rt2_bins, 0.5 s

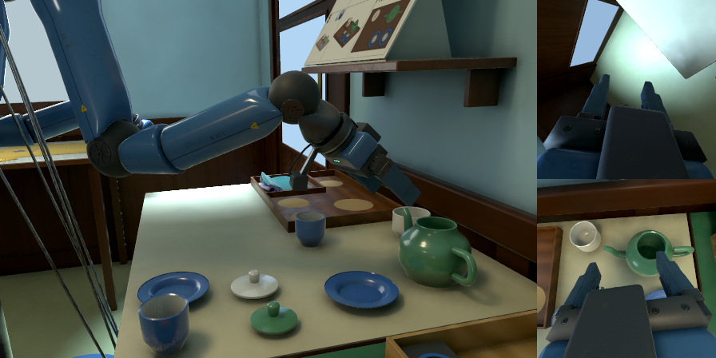R 431 -611 900, 66 -30 -69, -36 -93 5, 86. L 412 176 844, 55 0 -83, -83 0 -55, 50. Base. Camera -141 -984 1088, 63 74 -24, 76 -65 -3

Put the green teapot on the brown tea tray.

0 130 91 120 136 125 110 21 128 128 128 128 128 128 119 128 128 128
